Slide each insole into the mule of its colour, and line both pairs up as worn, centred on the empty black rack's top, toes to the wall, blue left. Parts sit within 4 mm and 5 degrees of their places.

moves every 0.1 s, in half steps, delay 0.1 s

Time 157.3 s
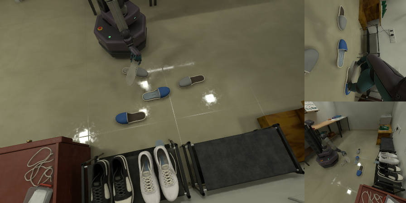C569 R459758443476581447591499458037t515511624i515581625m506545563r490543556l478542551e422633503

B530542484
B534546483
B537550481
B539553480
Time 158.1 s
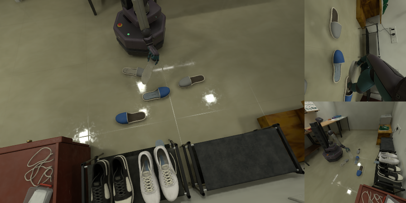C569 R497758443470581450586499448037t515511624i515581625m506545563r490543556l478542551e465633507

B542556478
B540554479
B538551481
B535547482
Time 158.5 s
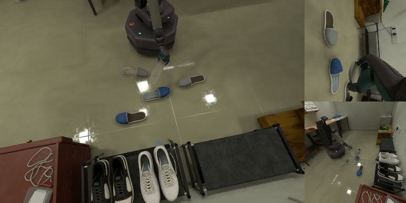C569 R518758441467581452582499443037t515511624i515581625m506545563r490543556l478542551e491633507

B532542484
B528537486
B523532488
B518526490
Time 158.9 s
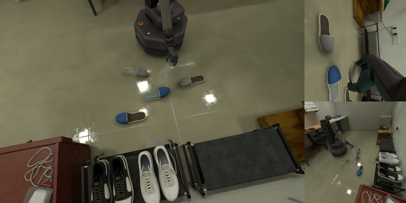C569 R534758439465581453580499439037t515511624i515581625m506545563r490543556l478542551e511633506

B513519493
B508511496
B503505498
B502505498
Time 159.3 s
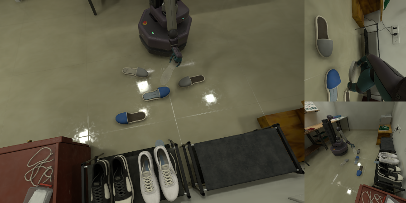C569 R540758438464581454578499438037t515511624i515581625m506545563r490543556l478542551e520633505

B504511496
B508521493
B512530491
B515538489
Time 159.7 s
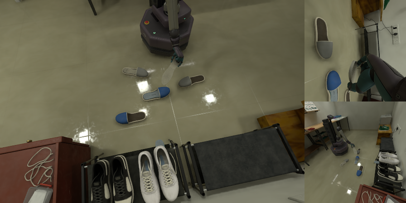C569 R544758438464581454577499437037t515511624i515581625m506545563r490543556l478542551e524633506

B518544486
B520549484
B522554482
B524559481
